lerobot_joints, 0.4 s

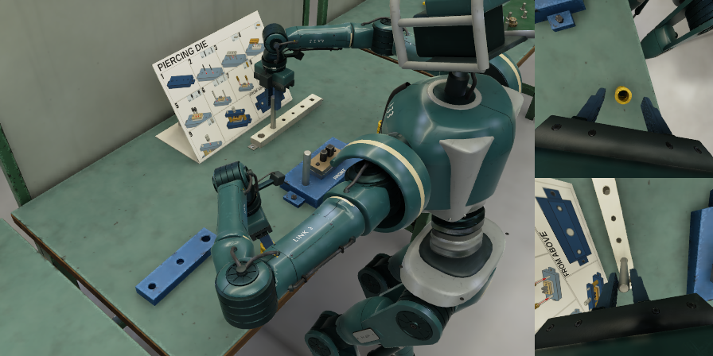R joints 85 21 -85 68 -96 91 -43, 568 -116 929, 0 0 -100, -100 1 0, 22. L joints 74 89 -84 134 -78 78 -78, 261 278 917, -17 -29 -94, -86 51 0, 63. Torso joints 385. Base. Camera -256 884 1834, 47 -56 -68, -76 -65 0
{"right_j1.pos": 84.8, "right_j2.pos": 20.7, "right_j3.pos": -85.1, "right_j4.pos": 67.5, "right_j5.pos": -95.8, "right_j6.pos": 90.7, "right_j7.pos": -42.7, "right_grip.pos": 20, "left_j1.pos": 73.5, "left_j2.pos": 88.8, "left_j3.pos": -84.3, "left_j4.pos": 134.3, "left_j5.pos": -78.4, "left_j6.pos": 77.8, "left_j7.pos": -78.0, "left_grip.pos": 57, "t1.pos": 385.2, "forward.pos": 0.0, "left.pos": 0.0, "turn_left.pos": 0.0}

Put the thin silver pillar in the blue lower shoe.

{"right_j1.pos": 84.9, "right_j2.pos": 20.8, "right_j3.pos": -85.1, "right_j4.pos": 67.7, "right_j5.pos": -95.7, "right_j6.pos": 90.9, "right_j7.pos": -42.6, "right_grip.pos": 8, "left_j1.pos": 73.5, "left_j2.pos": 88.8, "left_j3.pos": -84.3, "left_j4.pos": 134.3, "left_j5.pos": -78.4, "left_j6.pos": 77.7, "left_j7.pos": -78.0, "left_grip.pos": 57, "t1.pos": 385.2, "forward.pos": -0.2, "left.pos": -0.1, "turn_left.pos": 0.0}
